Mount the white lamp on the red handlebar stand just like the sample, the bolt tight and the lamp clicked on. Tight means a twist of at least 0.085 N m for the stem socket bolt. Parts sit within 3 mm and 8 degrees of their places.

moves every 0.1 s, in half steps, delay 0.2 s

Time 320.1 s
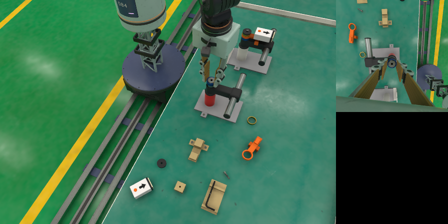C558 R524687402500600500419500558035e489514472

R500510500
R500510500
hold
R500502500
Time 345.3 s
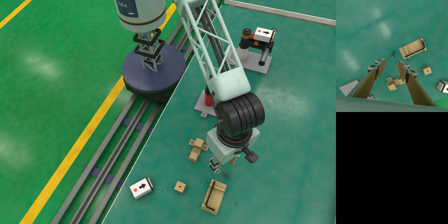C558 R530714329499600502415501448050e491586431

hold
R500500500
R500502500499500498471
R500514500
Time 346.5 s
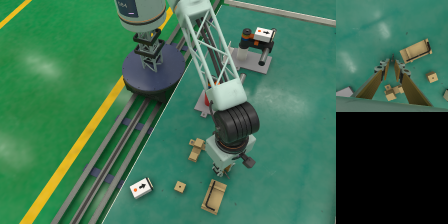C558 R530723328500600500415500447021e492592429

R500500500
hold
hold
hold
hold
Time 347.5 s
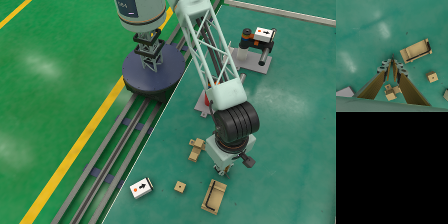C558 R530723328500600500415500447009e492589430

R501414588498460554500
R501418595500458560500
R500424599504458564500
R499426602510458568500
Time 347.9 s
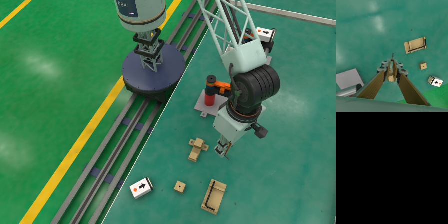C558 R529706342482598493429482432009e501566441

R499430602514460569500
R501432604518464571500
R499436605522466576500
R500440607526470578500
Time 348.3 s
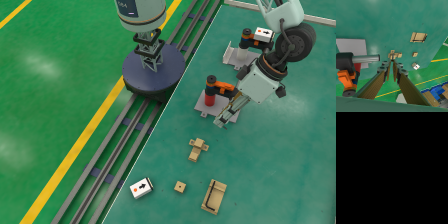C558 R529691363446583484467462414009e519555458

R502448605527476579500
R502454602530480579500
R502470590530486574500
R500486575527492566500
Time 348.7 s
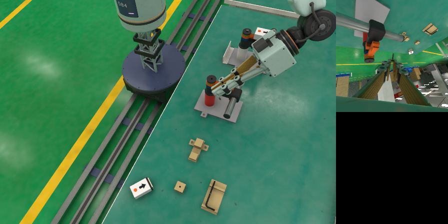C558 R528678386417551477508470405009e537558470

R501504551521496550500
R503516531511500532500
R502518514506502516500
hold
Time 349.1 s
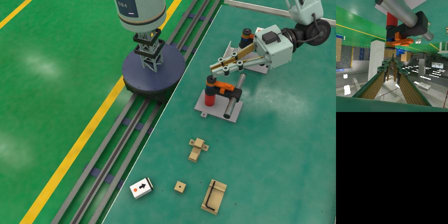C558 R529674401405517474526496403009e551572476

hold
hold
hold
R500502500
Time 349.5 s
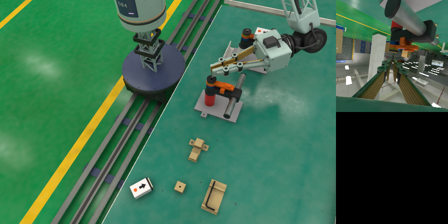C558 R529676403404510475525500403009e553578475

R500506500
R498510501
R498512501
R500512500
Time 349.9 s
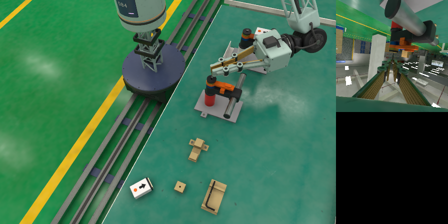C558 R529677403404511475525500403009e553578475

R502512499
R500510500
R500510500
R500512500
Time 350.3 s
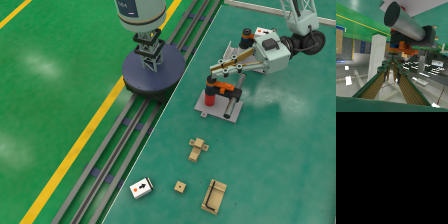C558 R529679403404510475525500403009e553580475

R500512500
R500512500
R500508500
hold
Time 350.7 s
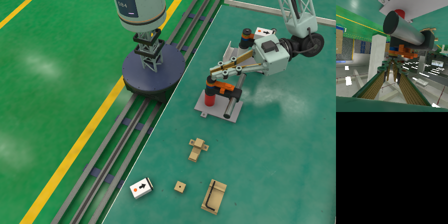C558 R529682403404510475525500403009e554582474

hold
R500500500500500500511
hold
hold
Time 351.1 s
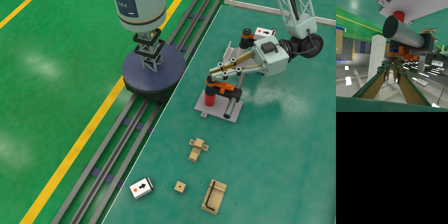C558 R529683403404510475525500403009e554583474

hold
hold
R500498500502500490500
R497494500507500474500
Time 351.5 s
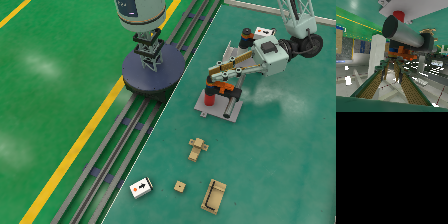C558 R529683403404510475525500403020e554583474

R492488499509500458500
R490488498513500447500
R493490498515502443500
R493492498515502440500
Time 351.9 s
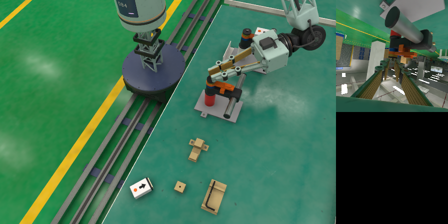C558 R528682403407525475526500403020e550571476

R492496496517502439500
R490496498519502435500
R492498496519502429500
R493500498519502426500
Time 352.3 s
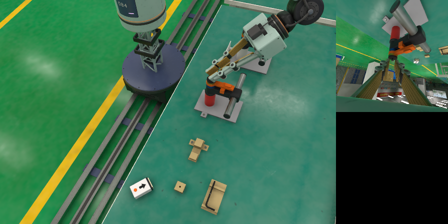C558 R526681403424561480526500403020e534543478

R494502500521500428500
R496504498520496431500
R495502497518488443500
R497502497515476456500
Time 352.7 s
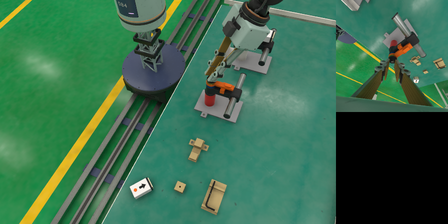C558 R525681403461591490526500403020e509520478

R502504499515468464500
R497502500511462475500
R496502498507452486500
R500502500505454493500
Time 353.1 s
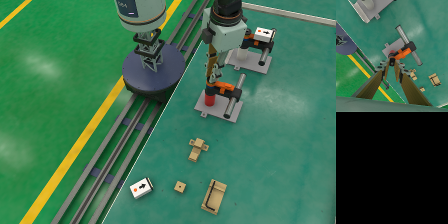C558 R525682402493600497541500409020e492512476

R500502500503464497500
R500502500502478499500
R501500502
hold
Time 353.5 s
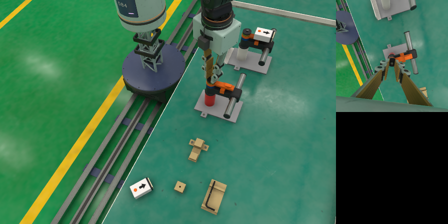C558 R524682402500600500567500426020e488511474

hold
R500500500500500500480
hold
hold
hold
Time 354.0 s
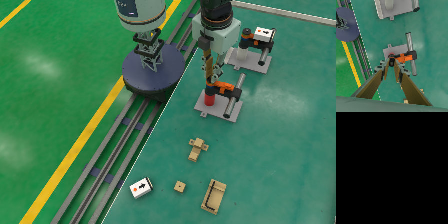C558 R524682402500600500570500429020e488511474

hold
hold
R500500500500508500500
R500500500500538500500
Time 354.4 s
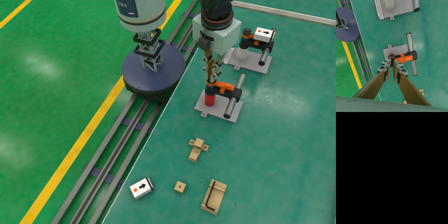C558 R524682402500600500570500429008e488511474

R500500500500568500500
R500500500500580500500
R500500500500582500500
R500500500500582500500
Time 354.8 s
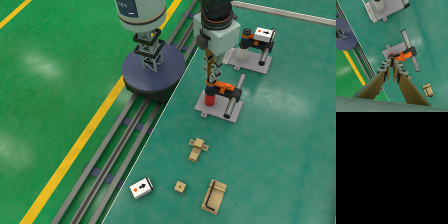C558 R524682402500600500549500413008e488511474

R500500500500582500500
R500500500500584500500
R500500500500584500500
R500500500500582500500
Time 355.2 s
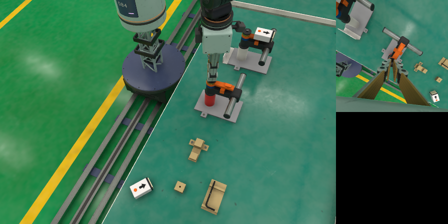C558 R524682402500600500490500401008e488511474

R500500500500582500500
R500500500500582500500
R500500500500582500500
R500500500500582500500
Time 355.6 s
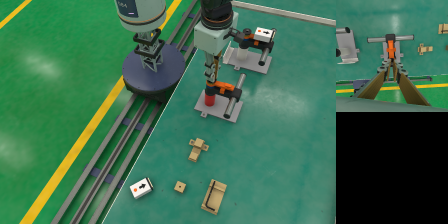C558 R524682402500600500434500425008e488511475

R500500500500582500500
R500500500500584500500
R500500500500584500500
R500498500500582500500
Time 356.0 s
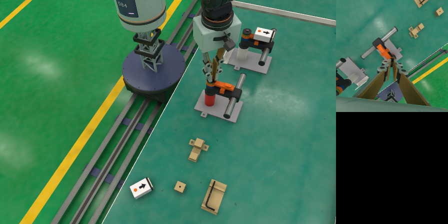C558 R524682402500600500403500477008e488511475

R500498500500582500500
R500498500500582500500
R500498500500582500500
R497498500500584500500
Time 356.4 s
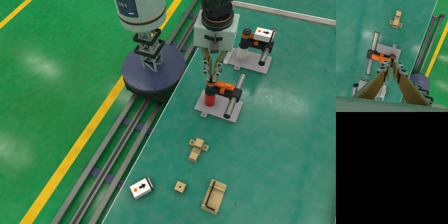C558 R524682402500600500407500538008e488511475

R497498500500584500500
R498498501500582500500
R498498501500582500500
R498498501500582500500
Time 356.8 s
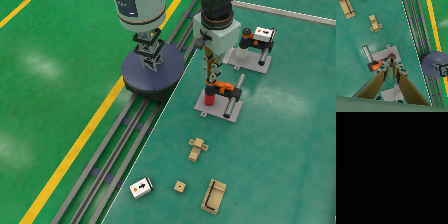C558 R524682402500600500447500585008e488511474

R498498501500584500500
R498498501500582500500
R498498501500582500500
R498498501500582500500
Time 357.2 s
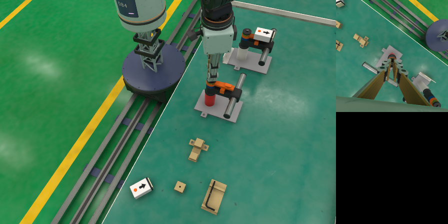C558 R524682402500600500505500600008e488511474

R498498501500584500500
R498498501500580500500
R498498501500552500500
hold
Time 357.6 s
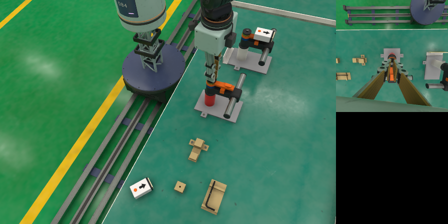C558 R524682402500600500562500578008e488511474

hold
hold
R498498501500500500510
R498498501500500500508
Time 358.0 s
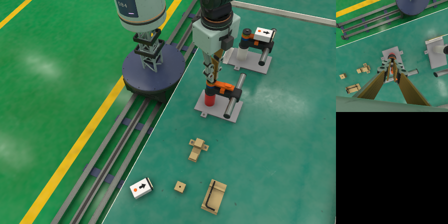C558 R524682402500600500578500562008e488511474

hold
hold
R500500500501484502500
R500500500501452502500
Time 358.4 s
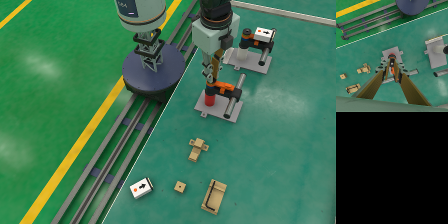C558 R524682402501600500579500562016e488511475

R500500500500426500500
R500500500500418500500
R500500500500418500500
R502502499500418500500
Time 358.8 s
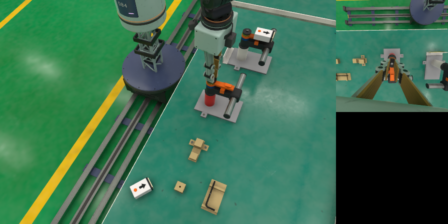C558 R524682402500600500550500587016e488511475

R500500500500418500500
R500500500500418500500
R500500500500418500500
R500500500500418500500
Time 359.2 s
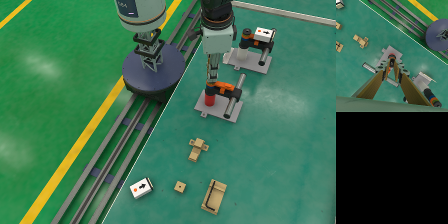C558 R524682402500600500491500600016e488511474

R500500500500420500500
R500500500500420500500
R500500500500418500500
R500500500500418500500
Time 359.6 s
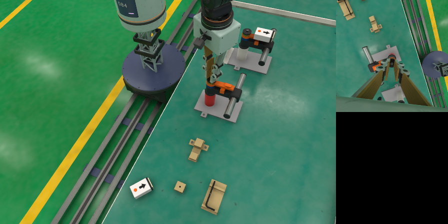C558 R524682402500600500436500577016e488511475

R500500500500418500500
R500500500500418500500
R500500500500418500500
R500500500500418500500
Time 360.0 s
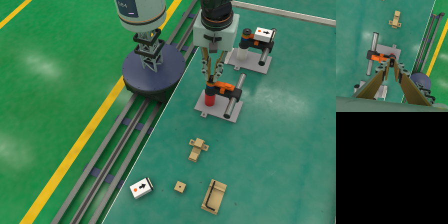C558 R524682402500600500403500526016e488511475

R500500500500420500500
R500500500500420500500
R500500500500418500500
R500500500500418500500
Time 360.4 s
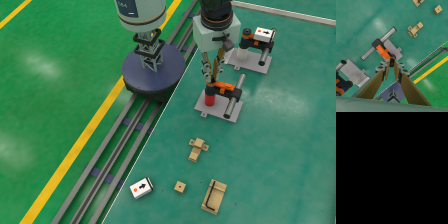C558 R524682402500600500406500466016e488511475

R500500500500418500500
R500500500500418500500
R500500500500418500500
R500500500500418500500
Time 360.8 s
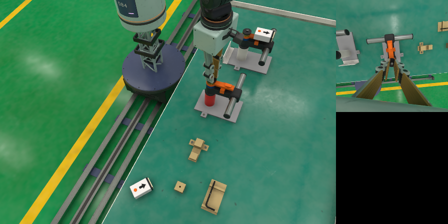C558 R524682402500600500443500418016e488511474

R500500500498420501500
R500500500498420501500
R500500500500418500500
R500500500500418500500
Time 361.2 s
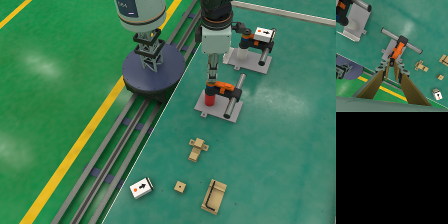C558 R524682402500600500499500400016e488511474

R500500500500418500500
R501498502500418500500
R500500500500420500500
R500500500500420500500
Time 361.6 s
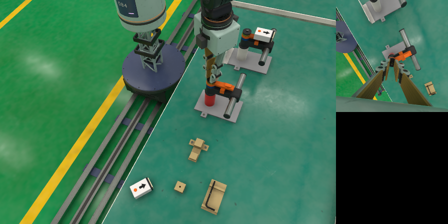C558 R524682402500600500557500418016e488511475

R500500500500418500500
R500500500500418500500
R500500500500418500500
R500500500500418500500
